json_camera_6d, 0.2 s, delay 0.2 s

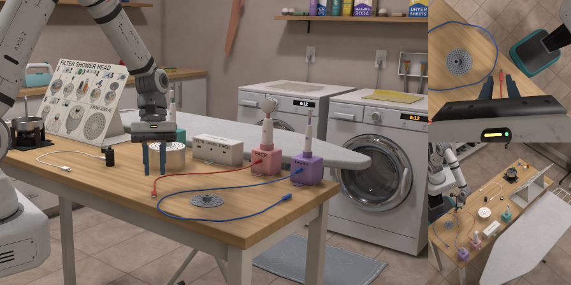R -147 69 1213, 5 99 -13, -99 3 -16, 27. Base. Camera 434, 2 -97 -25
{"arm": {"position": [-0.147, 0.069, 1.213], "rotation": [0.153, -0.134, -0.979, -0.987, 0.027, -0.158], "gripper": 0.027}, "base": [0.000, 0.000, 0.000]}

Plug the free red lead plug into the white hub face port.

{"arm": {"position": [-0.151, 0.073, 1.212], "rotation": [0.118, -0.131, -0.984, -0.993, 0.010, -0.120], "gripper": 0.027}, "base": [0.000, 0.000, 0.000]}
